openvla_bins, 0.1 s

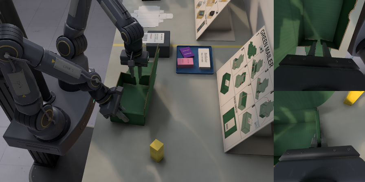R -43 105 1254, 58 62 53, -20 74 -64, 9. L -2 -70 1357, 7 67 74, -98 -10 18, 22. Base. Camera 1039, -6 -66 -74

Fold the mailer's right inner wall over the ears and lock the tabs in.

128 129 130 128 127 128 15 128 128 128 128 128 128 53 128 128 128
